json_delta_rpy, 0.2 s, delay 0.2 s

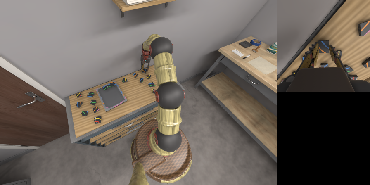R 707 -244 57, 0 0 -100, -69 -72 0, 39. Base. Camera 43 158 870, 46 -23 -86, -44 -90 0

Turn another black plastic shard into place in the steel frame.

{"arm": {"position": {"x": -2.3, "y": 52.1, "z": 3.6}, "rotation": {"roll": -0.1, "pitch": -0.2, "yaw": -3.7}, "grip": 0.25}}
